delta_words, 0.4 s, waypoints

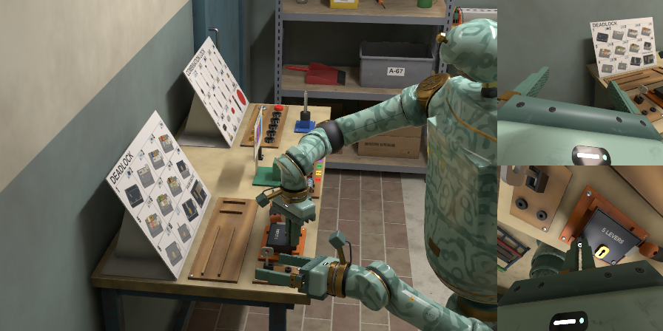R 105 927 1464, 0 100 1, -60 -1 80, 7. L 45 788 1144, -91 7 41, 41 30 86, 110. Base. Camera 966, 0 44 90, 100 1 0

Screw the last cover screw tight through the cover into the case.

R right 0 cw 54 tipleft 1 close 3 L up 1 away 1 B500500500
